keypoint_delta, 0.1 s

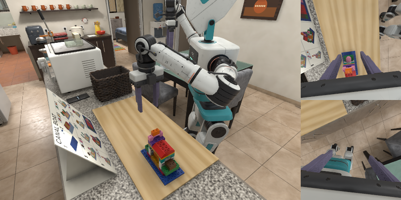R 121 268 1115, 0 100 0, -2 0 100, 128. L -21 388 583, 0 100 0, 85 0 52, 66. Base. Camera 601, -2 52 85, 100 3 0

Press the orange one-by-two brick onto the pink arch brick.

done
